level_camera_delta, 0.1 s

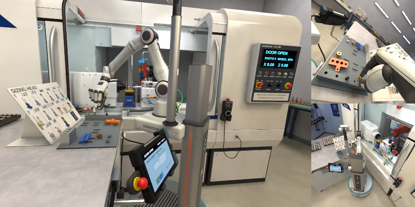R -380 251 1034, -8 99 -8, -12 -9 -99, 0, tips 21 51 176, 23 80 178, 9 64 89, -14 60 80, -31 60 72. Base. Camera 1273, 1 20 98, 100 -4 0

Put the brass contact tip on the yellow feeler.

R500480502500501500500t502511497i501491497m500500500r500500500l501499500 B500500500
